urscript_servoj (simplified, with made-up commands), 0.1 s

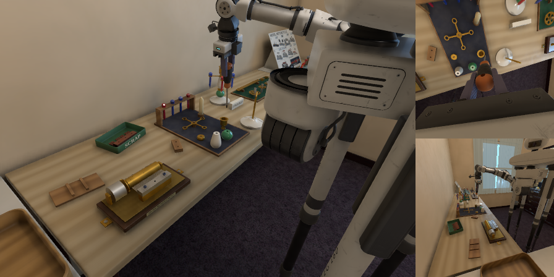R joints 114 109 -76 107 99 -97 15, 486 -423 1076, -1 -23 -97, -33 -92 23, 31. Torso joints 627. Base. Camera 277 458 1348, 25 -81 -54, -95 -32 5
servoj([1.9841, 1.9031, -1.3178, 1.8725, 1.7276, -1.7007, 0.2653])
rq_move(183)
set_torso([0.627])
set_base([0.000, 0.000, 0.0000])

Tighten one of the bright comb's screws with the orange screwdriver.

servoj([1.9598, 1.8930, -1.2677, 1.9624, 1.7874, -1.7391, -0.0207])
rq_move(255)
